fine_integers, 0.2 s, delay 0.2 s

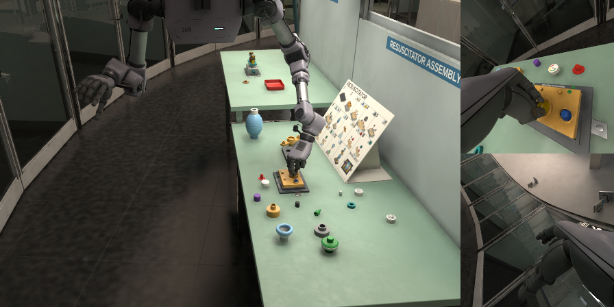R 450 -343 473, 69 -31 -65, 71 12 69, 96, tips 15 -12 123, 26 105 124, 5 106 125, -16 106 122, -40 102 103. L 162 352 57, 0 -1 -100, -72 70 -1, 6, tips 14 -34 124, 21 -57 127, 5 -53 125, -12 -43 55, -28 -40 51. Base. Camera 1662 25 916, -89 4 -45, 5 100 -2
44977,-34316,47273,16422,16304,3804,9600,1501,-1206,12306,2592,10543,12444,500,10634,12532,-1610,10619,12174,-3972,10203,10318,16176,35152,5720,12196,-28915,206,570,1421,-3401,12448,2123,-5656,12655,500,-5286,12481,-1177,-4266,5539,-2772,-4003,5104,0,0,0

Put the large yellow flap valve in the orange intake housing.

44981,-34317,47274,16423,16303,3805,9600,1499,-1201,12307,2591,10539,12445,500,10631,12533,-1610,10615,12175,-3972,10200,10320,16172,35159,5727,12191,-28913,196,778,1421,-3301,12448,2125,-5783,12674,500,-5388,12483,-1166,-4270,5531,-2731,-3934,5153,3,2,0
